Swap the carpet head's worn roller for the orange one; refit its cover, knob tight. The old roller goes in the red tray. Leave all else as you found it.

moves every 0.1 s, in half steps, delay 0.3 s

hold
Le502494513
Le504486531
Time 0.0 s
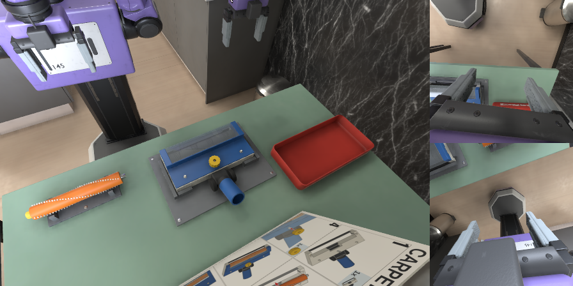C556 R422587356500600500407500464094e339545350 L527594407500600500593500536094e443533412

Le506480550
Le509480551
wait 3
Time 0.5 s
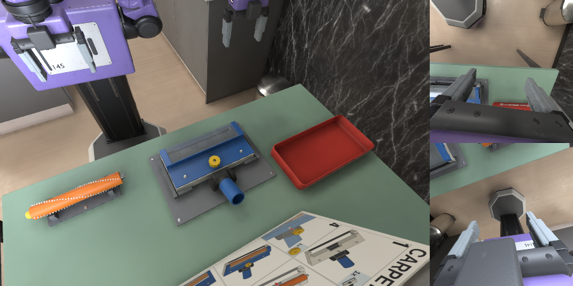C556 R422587356500600500407500464094e339545350 L527594407500600500593500536094e443531416

hold
B500500505
B500500518
B500500535
L502500504 B500500551
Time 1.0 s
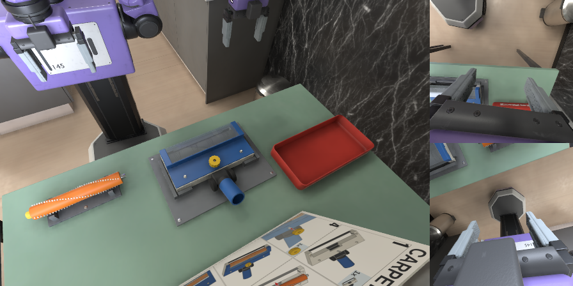C556 R422587356500600500407500464094e339545350 L527594407500600500593500536094e444530420

R504500503 B500500562
L500500504 B500500569
L499500503 B500500572
B500500570
B500500565
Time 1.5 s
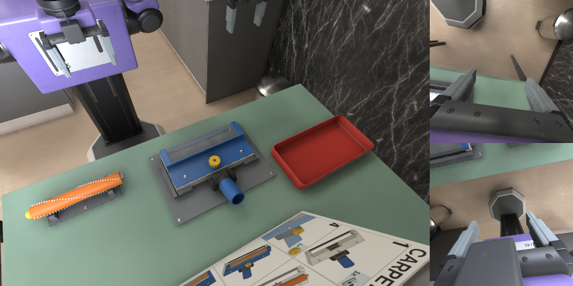C556 R434587363500600500414500450094e351545344 L530594431500600500586500550094e446530429

B500500555
B500500542
B500500525
L498498496 B502500509
R496500497 L499498494 B511500501
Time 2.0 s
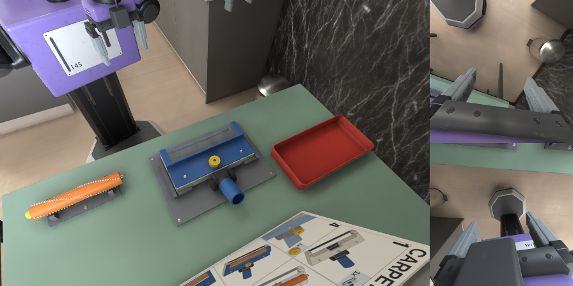C556 R450587377500600500427500431094e374545339 L527594465500600500572500569094e446529444

R498500496 B525500499
L506502493 B540500500
B551500500
B557500500
B557500500
